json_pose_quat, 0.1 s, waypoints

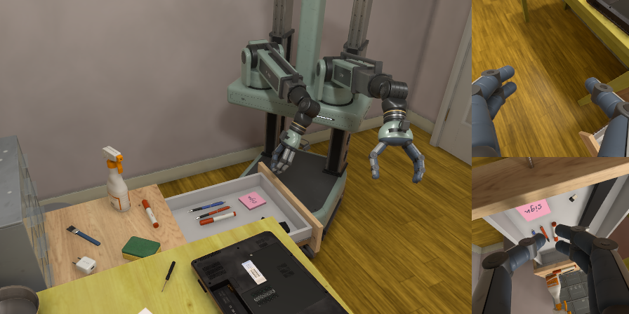R 486 91 151, 53 -26 -81, 67 71 21, 11, tips 0 -15 145, 12 14 147, -12 14 147. L 658 499 363, 71 28 -64, 37 -93 1, 89, tips 0 54 146, 12 -53 147, -12 -53 147. Camera 1652 530 1000, -74 -38 -55, -46 89 1
{"right": {"position": [0.486, 0.091, 0.151], "rotation": [0.308, 0.379, 0.873, -0.014], "gripper": 0.011, "thumb": [0.000, -0.015, 0.145], "index": [0.012, 0.014, 0.147], "middle": [-0.012, 0.014, 0.147]}, "left": {"position": [0.658, 0.499, 0.363], "rotation": [0.077, -0.889, -0.174, -0.417], "gripper": 0.089, "thumb": [0.000, 0.054, 0.146], "index": [0.012, -0.053, 0.147], "middle": [-0.012, -0.053, 0.147]}}

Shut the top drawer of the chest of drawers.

{"right": {"position": [0.437, 0.121, 0.101], "rotation": [0.297, 0.319, 0.897, -0.081], "gripper": 0.012, "thumb": [0.000, -0.015, 0.146]}, "left": {"position": [0.659, 0.500, 0.363], "rotation": [0.078, -0.889, -0.174, -0.417], "thumb": [0.000, 0.053, 0.145], "index": [0.012, -0.052, 0.147]}}
